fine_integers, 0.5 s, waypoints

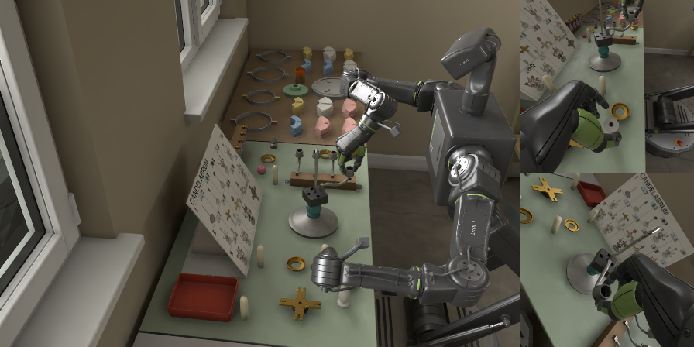R 345 3 182, 1 -5 -100, 87 50 -1, 12, tips 17 28 124, 17 63 125, 6 45 63, -10 43 56, -22 41 51. L 350 386 114, -47 -28 -84, -50 87 -1, 30, tips 15 -16 124, 15 -77 125, 6 -43 74, -10 -41 66, -21 -39 59. Base. Camera 418 1376 1106, 12 -81 -57, -99 -14 -2
34514,265,18195,15555,26860,-581,1155,1669,2773,12436,1658,6325,12539,637,4531,6297,-996,4298,5557,-2182,4148,5061,34950,38649,11437,6642,-24937,2067,2960,1526,-1583,12420,1455,-7745,12538,637,-4340,7417,-985,-4056,6569,-2097,-3929,5931,0,0,0

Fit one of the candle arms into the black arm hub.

34629,-11,17094,15702,27121,-160,0,1907,4939,11728,1875,4212,11743,637,4541,6302,-1012,4279,5557,-2134,4111,5125,34980,38690,11426,6643,-24936,2062,2942,1457,-1466,12426,1452,-7779,12534,637,-4344,7431,-992,-4049,6548,-2065,-3934,5944,-31,15,0
